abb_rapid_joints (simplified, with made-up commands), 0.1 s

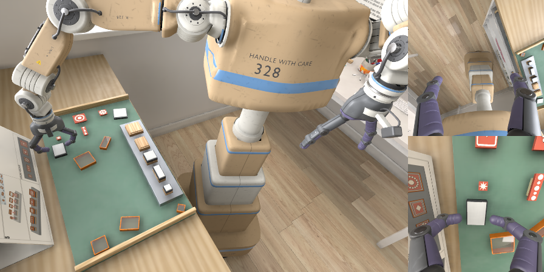R joints 41 93 -106 67 -28 23 -38, 89 -713 28, 0 0 -100, -43 90 0, 47, tips 0 -32 130, 0 31 130. L joints 135 -4 -107 86 -73 46 -90, 345 37 386, 0 0 -100, 0 -100 0, 126, tips 0 75 146, 0 -74 147. Torso joints 621. Base. Camera 670 -359 767, -66 17 -74, 10 98 15
T_ROB_R: MoveAbsJ [41.2,93.2,-105.6,67.4,-27.7,22.8,-37.9], v10, fine, tool0;
T_ROB_R: g_MoveTo 47.1;
T_ROB_R: Set_thumb [0.0,-32.3,130.1];
T_ROB_R: Set_index [0.0,31.3,130.3];
T_ROB_L: MoveAbsJ [134.8,-4.4,-106.7,85.6,-73.0,45.8,-89.6], v10, fine, tool0;
T_ROB_L: g_MoveTo 126.1;
T_ROB_L: Set_thumb [0.0,74.6,146.0];
T_ROB_L: Set_index [0.0,-74.0,146.6];
Set_torso [621.0];
Set_base [0.0,0.0,0.0];

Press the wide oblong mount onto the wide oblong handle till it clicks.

T_ROB_R: MoveAbsJ [41.1,92.9,-105.8,67.2,-27.2,22.7,-37.6], v20, fine, tool0;
T_ROB_R: g_MoveTo 47.2;
T_ROB_R: Set_index [0.0,31.7,131.0];
T_ROB_L: MoveAbsJ [134.8,-4.5,-106.8,85.5,-73.0,45.9,-89.6], v10, fine, tool0;
